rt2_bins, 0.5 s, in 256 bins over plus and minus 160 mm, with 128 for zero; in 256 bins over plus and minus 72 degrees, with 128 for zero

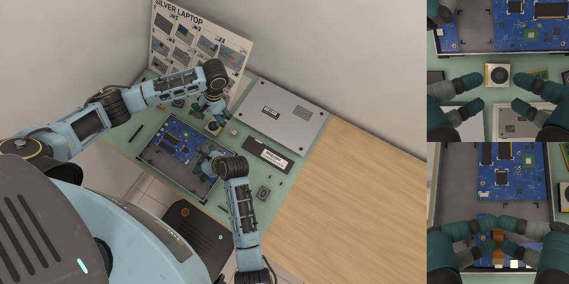R 337 66 58, 0 55 -83, 100 0 0, 0, tips 19 -6 108, 19 6 107, -19 10 110, -19 -10 110. L 474 123 108, -21 1 -98, 3 100 0, 31, tips 19 24 109, 19 -24 109, -19 -24 109, -19 24 109. Base. Camera 191 -127 916, 25 22 -94, 55 -83 -5

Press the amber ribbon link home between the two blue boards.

0 113 165 110 128 128 128 255 128 128 128 128 128 128 128 128 128 128 128 128 128 129 128 128 128 128 183 128 128 128 128 128 128 128 128 128 128 128 128 128 128 128
